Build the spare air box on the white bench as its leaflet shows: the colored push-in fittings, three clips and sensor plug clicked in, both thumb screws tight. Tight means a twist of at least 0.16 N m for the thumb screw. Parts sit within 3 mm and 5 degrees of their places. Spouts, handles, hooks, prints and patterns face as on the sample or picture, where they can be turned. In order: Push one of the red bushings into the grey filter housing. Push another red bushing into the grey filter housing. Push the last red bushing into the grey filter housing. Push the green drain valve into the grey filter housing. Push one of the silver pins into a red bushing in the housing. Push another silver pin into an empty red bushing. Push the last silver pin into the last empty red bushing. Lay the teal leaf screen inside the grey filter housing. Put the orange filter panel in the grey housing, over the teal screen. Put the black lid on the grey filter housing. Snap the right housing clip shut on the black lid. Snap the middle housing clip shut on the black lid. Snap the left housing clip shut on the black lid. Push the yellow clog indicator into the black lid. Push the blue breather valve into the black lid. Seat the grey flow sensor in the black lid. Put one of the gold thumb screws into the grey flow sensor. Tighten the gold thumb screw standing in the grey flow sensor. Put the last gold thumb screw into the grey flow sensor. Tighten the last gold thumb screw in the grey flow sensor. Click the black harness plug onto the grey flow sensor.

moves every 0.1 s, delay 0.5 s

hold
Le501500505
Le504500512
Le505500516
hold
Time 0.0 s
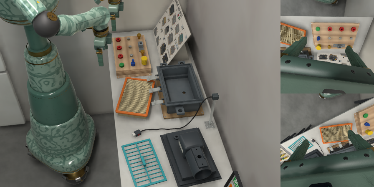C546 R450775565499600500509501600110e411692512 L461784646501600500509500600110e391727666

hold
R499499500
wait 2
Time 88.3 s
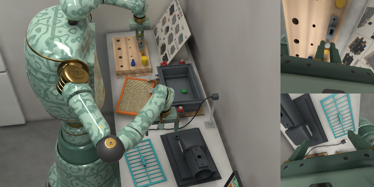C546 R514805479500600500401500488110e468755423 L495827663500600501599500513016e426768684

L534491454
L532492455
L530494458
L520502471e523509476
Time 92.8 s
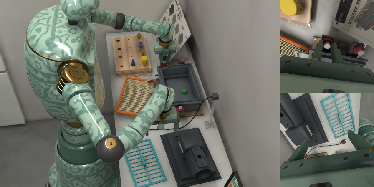C546 R514805479500600500401500488110e468755423 L525832622500600500599500513024e463789657

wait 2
R497504500500499500460 L499490501
R493510499501498500460 L495482503e500493506
R487521498503497501460 L482478511
R482530497504496501470 L468479520
R478537497504495501500 L459483527
R476540497505493501500 L456488530
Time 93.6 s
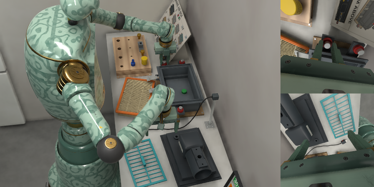C546 R513806479500600500401500487095e468755423 L525831622500600500599500513024e463788657

R476543497505493501500 L454496530
R476543496505494501500 L454504529e451484527
R478540497505495501500 L458510527e452484521
R483535497504496501500 L464512524
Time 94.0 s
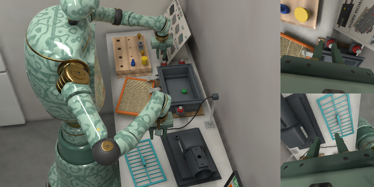C546 R508815478499600504402500483040e462757420 L517823627501600501599499513024e455782668

R490527498502497501500 L474509517
R496519500 L484506511
R500509500 L493502505
hold
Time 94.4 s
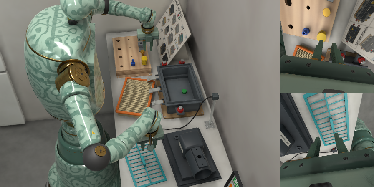C546 R497835477496599512404500473040e454760418 L496824641501600500599499513024e435775680

L499500500
hold
hold
L500500500500501500500
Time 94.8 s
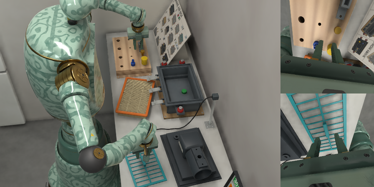C546 R495844476495599514405499470040e453762418 L489826646500600500599500513024e427769684

R500501500
R500504500
R500509501
R500514501
R500517500
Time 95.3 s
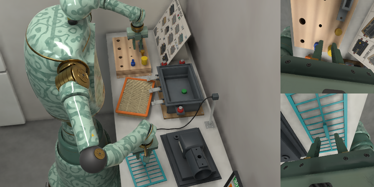C546 R495844476495599514405499470040e453762418 L489826646500600500599500512024e427769684

R500518500
R500515501
R500511500
R500507500
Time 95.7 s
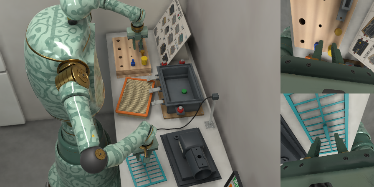C546 R495848477495599514405499470040e454765419 L489826646500600500599500512024e427769684

hold
R499500500501500500500
R500499500501500500460
hold
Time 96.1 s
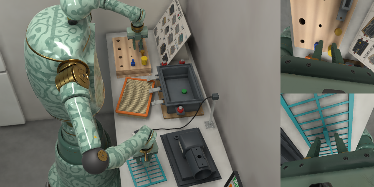C546 R495854477495599514405499470040e455768421 L489826646500600500599500512024e427769684

hold
hold
hold
hold
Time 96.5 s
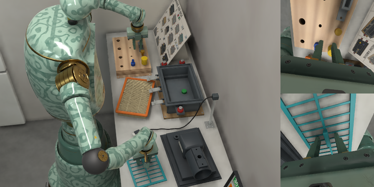C546 R495854477495599515405499470025e454768421 L489826646500600500599500512024e427769684

R499492500
R499484501
R500474508
R500467518500501500500
R501463530500502500500
R500463539500502500500
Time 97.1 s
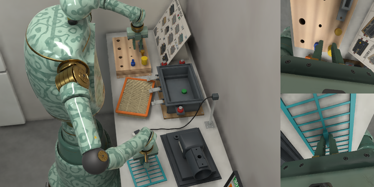C546 R495854477495599515405499470011e454768421 L489826646500600500599500512024e427769684

R501465544500502500500
R502466545500502500500
R504471546500502500500
R507475547501502500500e540507531
